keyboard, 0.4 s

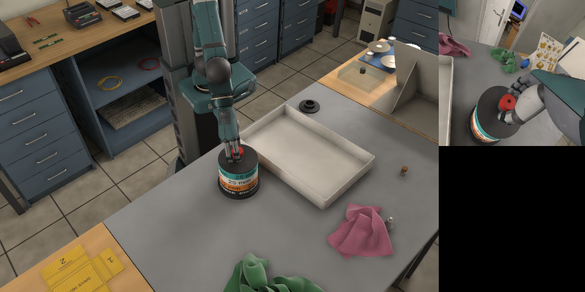R -1 780 747, 19 98 -2, -11 0 -99, 47, tips 15 16 125, 21 77 126, 4 77 125. Base. Camera 930, -5 71 70, 100 7 0

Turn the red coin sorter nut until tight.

> d1 r2 w8 q14 j10 x1
